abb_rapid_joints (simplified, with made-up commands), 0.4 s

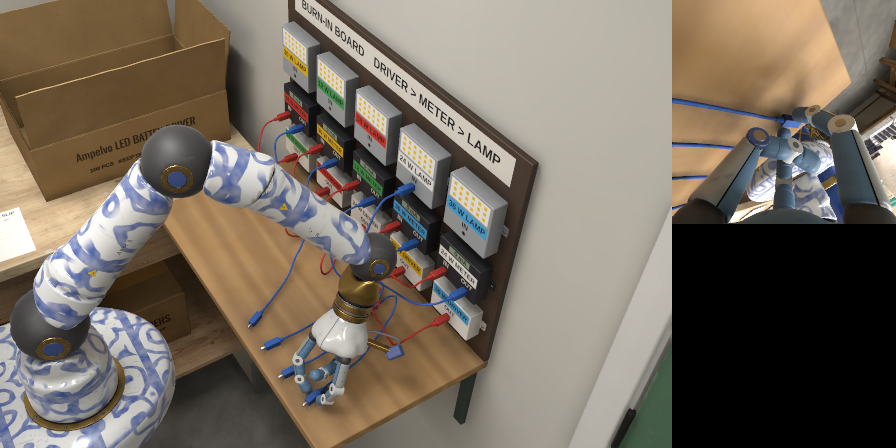R joints 12 35 -14 98 -10 70 145, 395 -217 13, -44 -11 -89, -86 -22 45, 29, tips 0 29 102, 16 10 146, -16 10 147. Torso joints 527. Base. Camera 25 -831 1053, 40 61 -68, 85 -53 2
MoveAbsJ [12.5,34.7,-14.0,97.9,-9.7,69.6,145.2], v10, fine, tool0;
g_MoveTo 28.6;
Set_thumb [0.0,28.6,102.1];
Set_index [16.5,10.0,146.1];
Set_middle [-16.4,9.8,146.7];
Set_torso [526.7];
Set_base [0.0,0.0,0.0];

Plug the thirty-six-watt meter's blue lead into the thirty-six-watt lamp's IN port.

MoveAbsJ [12.5,34.7,-14.0,97.8,-9.7,69.6,145.2], v10, fine, tool0;
g_MoveTo 4.1;
Set_thumb [0.0,28.6,102.2];
Set_index [-0.5,-0.5,137.5];
Set_middle [0.9,-0.6,137.9];
